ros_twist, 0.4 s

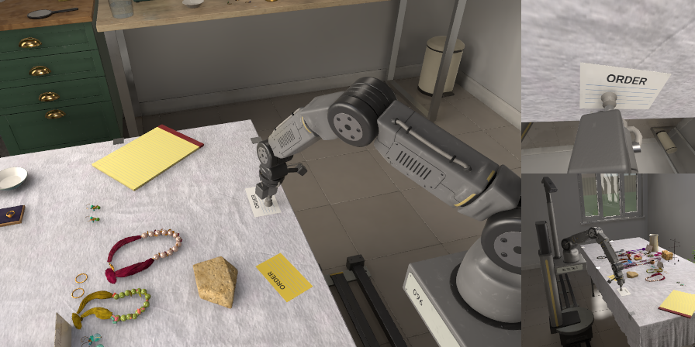R 369 -507 0, 7 -12 -99, 40 -91 14, 40. Base. Camera 602 400 843, -18 -77 -62, -97 25 -2

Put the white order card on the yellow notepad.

twist: {linear: {x: -0.001, y: 0.000, z: -0.004}, angular: {x: 0.02, y: 0.01, z: 0.00}}
gripper: {position: 0.000}
cmd_vel: {linear: {x: 0.000, y: 0.000}, angular: {z: 0.000}}
